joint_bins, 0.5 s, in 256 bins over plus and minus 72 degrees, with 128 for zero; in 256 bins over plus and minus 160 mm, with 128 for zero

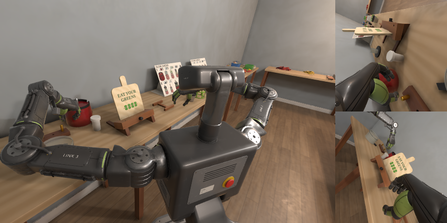R joints -52 123 69 108 126 -44 -34, 476 -141 164, 31 15 -94, 27 93 24, 46, tips 15 16 124, 21 77 126, 4 77 125, -13 78 121, -27 80 109. L joints 99 71 -78 75 106 -76 -70, 534 466 111, 35 25 -90, -42 91 9, 36, tips 15 -21 125, 24 -72 125, 6 -73 125, -10 -40 66, -21 -39 60. Torso joints 221. Base. Camera -306 305 548, 81 -38 -45, -39 -92 8

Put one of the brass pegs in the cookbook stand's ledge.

128 128 128 128 128 128 128 124 128 128 128 128 128 128 128 128 128 128 128 128 128 128 128 124 121 130 100 136 125 118 97 128 128 128 128 128 128 128 128 128 128 128 128 128 128 128 128 128 128 128
